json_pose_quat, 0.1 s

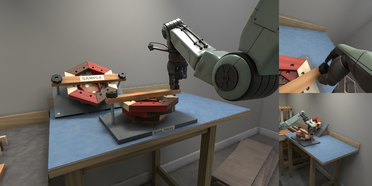R 644 211 154, -1 0 -100, 95 -30 -1, 35, tips 20 19 148, 19 93 150, 8 53 89, -13 48 79. Base. Camera -120 251 281, 96 17 -22, 17 -99 -1
{"arm": {"position": [0.644, 0.211, 0.154], "rotation": [0.001, -0.807, -0.590, 0.005], "gripper": 0.035, "thumb": [0.020, 0.019, 0.148], "index": [0.019, 0.093, 0.150], "middle": [0.008, 0.053, 0.089], "ring": [-0.013, 0.048, 0.079]}, "base": [0.000, 0.000, 0.000]}

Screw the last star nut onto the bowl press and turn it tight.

{"arm": {"position": [0.643, 0.209, 0.155], "rotation": [0.002, -0.702, -0.712, 0.001], "thumb": [0.019, 0.018, 0.149], "middle": [0.008, 0.053, 0.088]}}
